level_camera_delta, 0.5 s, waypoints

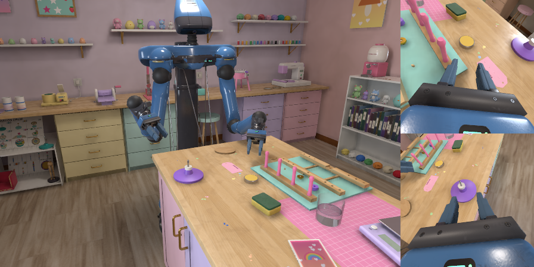R -188 416 1174, 62 59 -53, -65 0 -76, 44. L 260 515 1210, -25 54 -81, -96 -1 29, 44. Base. Camera 594, 0 33 95, 100 1 0

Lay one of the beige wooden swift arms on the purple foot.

R500500500 L686505500500453500500 B500500500
